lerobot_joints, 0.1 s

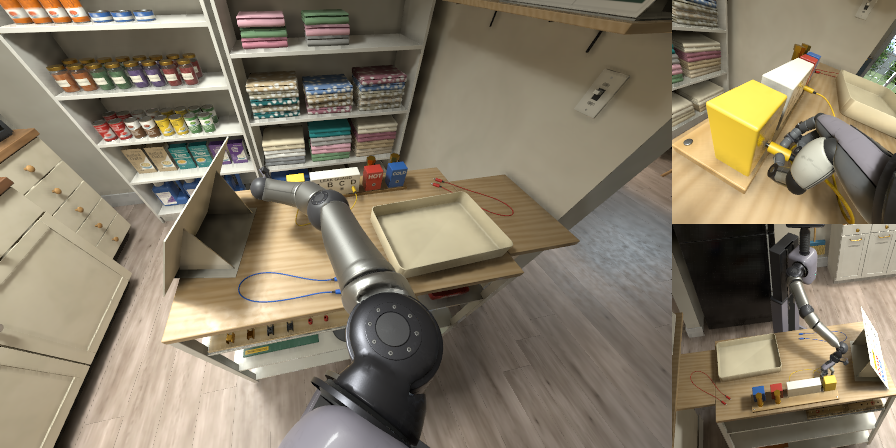R joints 81 46 73 42 57 82 -25, 545 -536 891, 34 -38 -86, -74 -67 0, 2, tips 14 29 90, 15 49 92, 5 38 54, -8 36 47. Torso joints 802. Base. Head -58 49. Camera 90 -68 1473, 35 -56 -75, -85 -52 0
{"j1.pos": 80.8, "j2.pos": 46.3, "j3.pos": 72.9, "j4.pos": 42.5, "j5.pos": 57.1, "j6.pos": 81.9, "j7.pos": -24.9, "grip.pos": 3, "thumb_x.pos": 13.9, "thumb_y.pos": 28.6, "thumb_z.pos": 90.1, "index_x.pos": 15.3, "index_y.pos": 49.0, "index_z.pos": 91.6, "middle_x.pos": 5.4, "middle_y.pos": 37.5, "middle_z.pos": 53.5, "ring_x.pos": -8.3, "ring_y.pos": 35.9, "ring_z.pos": 47.3, "t1.pos": 802.4, "forward.pos": 0.0, "left.pos": 0.0, "turn_left.pos": 0.0, "pan.pos": -58.4, "tilt.pos": 48.8}

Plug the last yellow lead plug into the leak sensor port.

{"j1.pos": 79.8, "j2.pos": 44.7, "j3.pos": 73.2, "j4.pos": 38.4, "j5.pos": 57.6, "j6.pos": 80.2, "j7.pos": -26.7, "grip.pos": 0, "thumb_x.pos": 17.5, "thumb_y.pos": 46.6, "thumb_z.pos": 79.2, "index_x.pos": 19.4, "index_y.pos": 29.0, "index_z.pos": 77.6, "middle_x.pos": 5.4, "middle_y.pos": 37.5, "middle_z.pos": 52.7, "ring_x.pos": -8.2, "ring_y.pos": 36.0, "ring_z.pos": 47.3, "t1.pos": 802.4, "forward.pos": 0.2, "left.pos": -0.1, "turn_left.pos": 0.0, "pan.pos": -58.4, "tilt.pos": 48.8}
